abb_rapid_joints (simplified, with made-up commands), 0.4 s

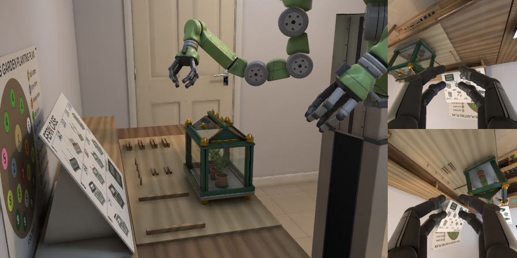R joints 40 -12 77 66 160 154 -30, 501 -341 324, 49 42 -76, -65 76 0, 24, tips 18 -20 146, 18 20 146, -18 20 146, -18 -20 147. L joints 41 -14 83 61 107 -151 -85, 498 351 328, 50 -41 -77, 64 77 0, 24, tips 19 20 146, 18 -20 146, -18 -20 147, -18 20 146. Torso joints 840. Base. Camera 1164 967 550, -46 -84 -27, -88 48 -1
T_ROB_R: MoveAbsJ [40.0,-12.0,77.5,65.5,159.8,153.5,-30.2], v10, fine, tool0;
T_ROB_R: g_MoveTo 23.7;
T_ROB_R: Set_thumb [18.3,-19.7,146.5];
T_ROB_R: Set_index [18.4,20.1,146.1];
T_ROB_R: Set_middle [-18.4,19.7,146.1];
T_ROB_R: Set_ring [-18.4,-19.9,146.5];
T_ROB_L: MoveAbsJ [41.4,-14.0,82.8,60.5,106.8,-151.0,-84.5], v10, fine, tool0;
T_ROB_L: g_MoveTo 23.7;
T_ROB_L: Set_thumb [18.7,19.8,146.4];
T_ROB_L: Set_index [18.4,-19.9,146.2];
T_ROB_L: Set_middle [-18.4,-20.1,146.8];
T_ROB_L: Set_ring [-18.4,19.8,146.5];
Set_torso [839.8];
Set_base [0.0,0.0,0.0];

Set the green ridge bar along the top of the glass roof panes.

T_ROB_R: MoveAbsJ [41.1,-10.9,77.7,64.0,159.2,154.3,-31.1], v30, fine, tool0;
T_ROB_R: g_MoveTo 24.0;
T_ROB_R: Set_thumb [18.2,-19.9,146.6];
T_ROB_R: Set_index [18.4,20.2,146.1];
T_ROB_R: Set_middle [-18.4,19.8,146.0];
T_ROB_R: Set_ring [-18.4,-20.2,146.6];
T_ROB_L: g_MoveTo 24.1;
T_ROB_L: Set_thumb [18.7,19.4,146.4];
T_ROB_L: Set_middle [-18.4,-20.2,146.8];
T_ROB_L: Set_ring [-18.4,19.3,146.4];
Set_base [0.2,-0.1,0.0];
